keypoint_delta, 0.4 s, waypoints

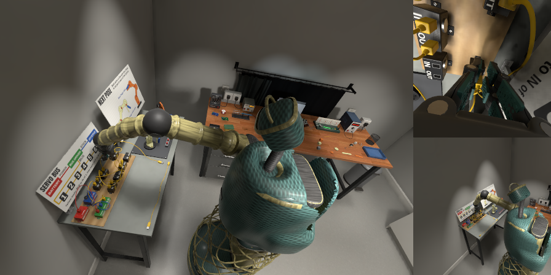R -474 1070 825, -10 95 30, -99 -13 9, 13. Base. Camera 1140, 10 70 71, 99 -15 0

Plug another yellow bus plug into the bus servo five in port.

R501505500485499500511502497 B500500500
